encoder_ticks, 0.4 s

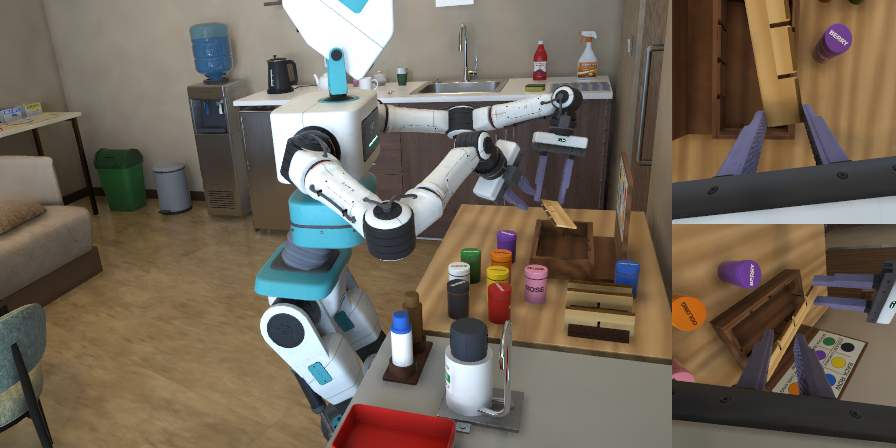R joints 70 48 -64 119 -107 56 -73, 504 -35 997, 43 64 -64, 41 49 77, 28. L joints 78 22 -55 53 -99 107 -55, 574 167 929, -15 -27 -95, -98 -6 17, 49. Torso joints 324. Base. Camera 435 -1407 1459, -26 90 -35, 97 24 -8
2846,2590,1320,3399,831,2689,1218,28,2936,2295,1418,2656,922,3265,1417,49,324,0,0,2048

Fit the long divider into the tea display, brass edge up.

2846,2591,1321,3399,832,2690,1218,28,2886,2341,1424,2714,1098,3240,1567,39,324,0,0,2048
